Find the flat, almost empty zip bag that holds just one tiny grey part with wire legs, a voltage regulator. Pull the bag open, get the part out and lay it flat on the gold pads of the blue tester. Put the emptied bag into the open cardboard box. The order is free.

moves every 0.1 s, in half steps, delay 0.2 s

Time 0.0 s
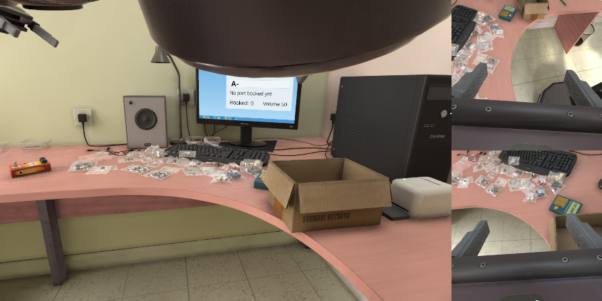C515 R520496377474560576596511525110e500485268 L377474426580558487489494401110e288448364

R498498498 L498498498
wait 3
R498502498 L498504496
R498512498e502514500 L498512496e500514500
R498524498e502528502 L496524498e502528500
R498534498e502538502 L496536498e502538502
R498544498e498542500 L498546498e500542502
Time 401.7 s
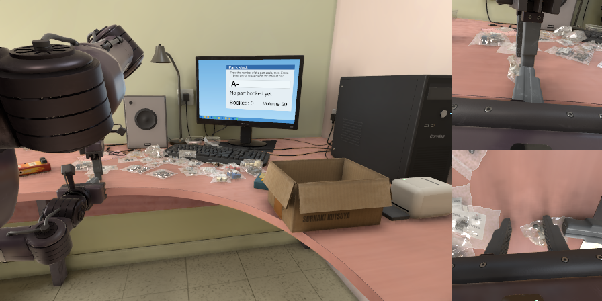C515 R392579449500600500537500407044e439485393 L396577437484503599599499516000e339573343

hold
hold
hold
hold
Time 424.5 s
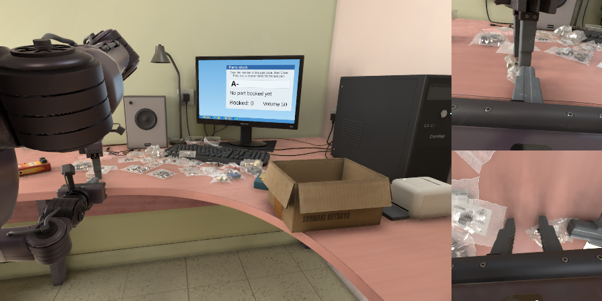C515 R391579450500600500544500410033e436487393 L396577437484503599599499516000e339573343

R500496496500502500500
R503494492500508500500
R505494491500516500500
R503494488500522500500
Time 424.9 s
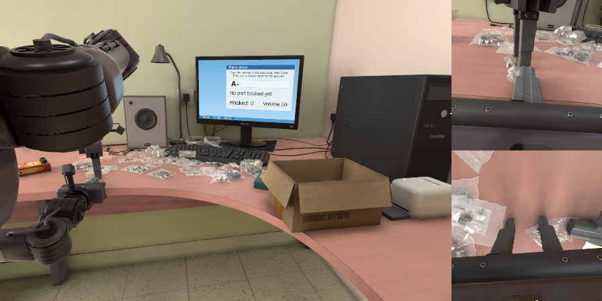C515 R391579450501600500541500409033e437487393 L396577437484503599599499516000e339573343

R501496488500524500500
R501498490500524500500
R499500494500526500500
R494500495500524500500
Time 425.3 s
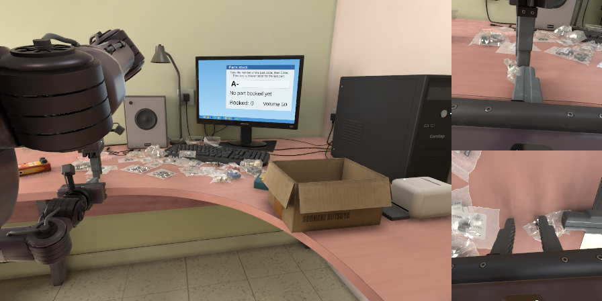C515 R392578448501600500524500403033e439487394 L396577437484503599599499516000e339573343

R494502497500514500500
hold
R500504500
hold
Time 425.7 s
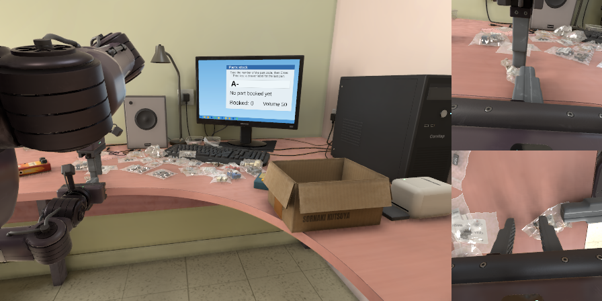C515 R391579448501600500513500401033e439488394 L396577437484503599599499516000e339573343

R500502498
hold
hold
hold
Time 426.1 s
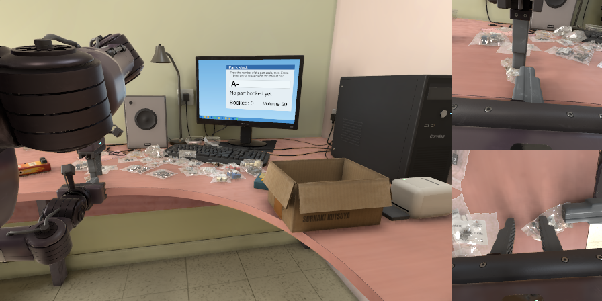C515 R391579448501600500513500401033e438489394 L396577437484503599599499516000e339573343

hold
hold
hold
hold
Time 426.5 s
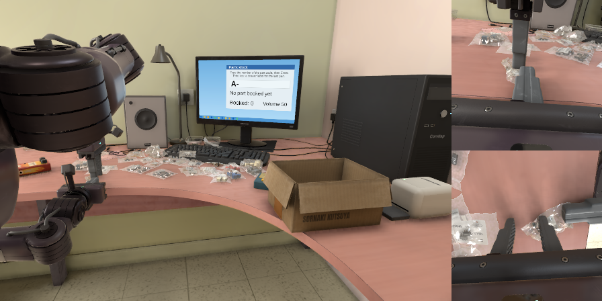C515 R391579448501600500513500401033e438489394 L396577437484503599599499516000e339573343

hold
hold
hold
hold
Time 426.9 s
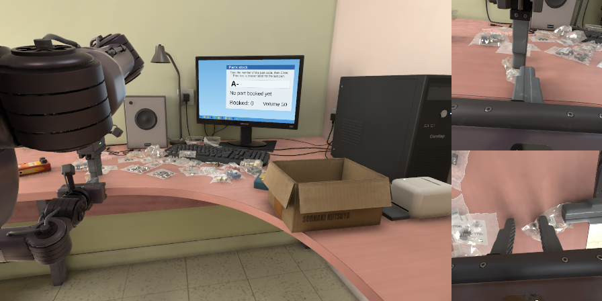C515 R391579448501600500513500401033e438489394 L396577437484503599599499516000e339573343

hold
hold
hold
hold
